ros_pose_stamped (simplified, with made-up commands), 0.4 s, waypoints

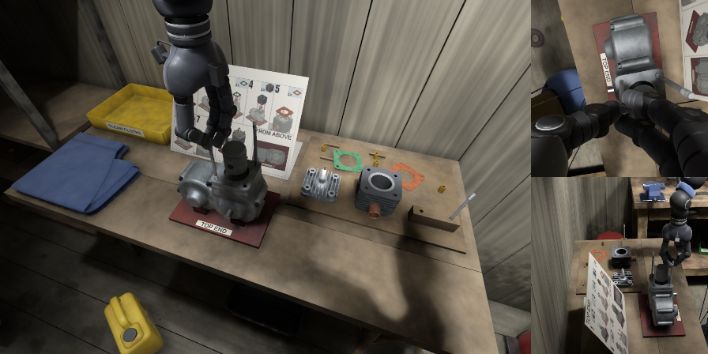R 497 205 288, 0 1 -100, 93 -37 0, 0, tips 0 -8 176, 15 12 178, -15 5 176. Base. Camera 132 16 606, 66 14 -74, 21 -98 0
pose: {position: {x: 0.4965, y: 0.2048, z: 0.2879}, orientation: {x: -0.827, y: -0.562, z: -0.004, w: 0.004}}
gripper: {position: 0.0000}
thumb: {thumb_x: 0.0000, thumb_y: -0.0085, thumb_z: 0.1757}
index: {index_x: 0.0152, index_y: 0.0118, index_z: 0.1784}
middle: {middle_x: -0.0152, middle_y: 0.0048, middle_z: 0.1762}
base: {forward: 0.0000, left: 0.0000, turn_left: 0.000}

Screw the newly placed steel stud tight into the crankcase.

pose: {position: {x: 0.4935, y: 0.2090, z: 0.2871}, orientation: {x: -0.981, y: -0.192, z: 0.001, w: 0.002}}
thumb: {thumb_x: 0.0000, thumb_y: 0.0070, thumb_z: 0.1673}
index: {index_x: 0.0152, index_y: -0.0044, index_z: 0.1713}
middle: {middle_x: -0.0152, middle_y: -0.0032, middle_z: 0.1716}
base: {forward: 0.0000, left: 0.0002, turn_left: 0.000}
